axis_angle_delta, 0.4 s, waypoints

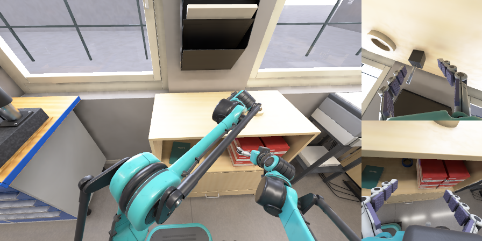R 441 -385 368, 71 -19 -68, -26 -97 0, 116. L 634 -300 496, 70 -19 -69, -21 86 -46, 85. Camera 56 -6 967, 73 -3 -69, -5 -100 0

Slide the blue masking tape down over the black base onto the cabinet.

right position: 2.4 8.8 -5.2; rotation: -0.82 0.40 -0.40 0.1
left position: 0.3 2.5 -1.4; rotation: -0.76 0.61 0.22 28.7
